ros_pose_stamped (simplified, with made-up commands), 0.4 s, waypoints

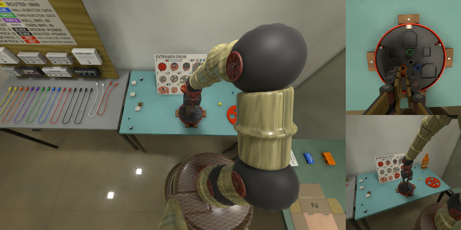R 452 50 74, 0 0 -100, -10 -99 0, 7. Base. Camera 39 187 860, 45 -4 -89, -8 -100 0
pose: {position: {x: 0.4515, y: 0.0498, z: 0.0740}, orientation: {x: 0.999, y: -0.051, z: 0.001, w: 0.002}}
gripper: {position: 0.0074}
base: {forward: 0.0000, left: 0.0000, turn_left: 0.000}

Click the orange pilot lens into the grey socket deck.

pose: {position: {x: 0.4528, y: 0.0493, z: 0.0601}, orientation: {x: 0.999, y: -0.046, z: 0.001, w: 0.003}}
gripper: {position: 0.0003}
